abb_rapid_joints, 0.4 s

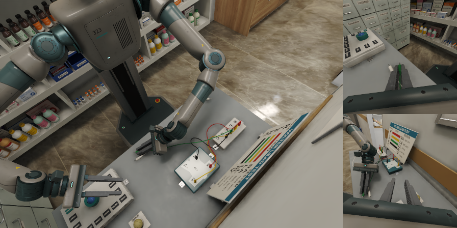R joints 45 83 -57 112 -62 34 -47, 584 -367 199, 51 65 -56, 79 -61 1, 33. L joints 66 7 -98 81 -63 45 -70, 449 -229 17, -42 -67 -61, -85 53 0, 10. Torso joints 733. Base. Camera 840 -233 874, -44 26 -86, 66 74 -11
T_ROB_R: MoveAbsJ [45.3,82.6,-57.0,111.6,-62.2,33.7,-46.6], vmax, fine, tool0;
T_ROB_R: g_MoveTo 33.4;
T_ROB_L: MoveAbsJ [65.8,6.8,-97.9,80.9,-62.7,45.1,-70.0], vmax, fine, tool0;
T_ROB_L: g_MoveTo 10.5;
Set_torso [732.9];
Set_base [0.0,0.0,0.0];

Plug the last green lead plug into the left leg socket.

T_ROB_R: MoveAbsJ [45.3,82.6,-57.0,111.5,-62.1,33.6,-46.8], vmax, fine, tool0;
T_ROB_L: MoveAbsJ [65.8,6.8,-98.0,80.8,-62.7,45.1,-70.0], vmax, fine, tool0;
T_ROB_L: g_MoveTo 0.3;
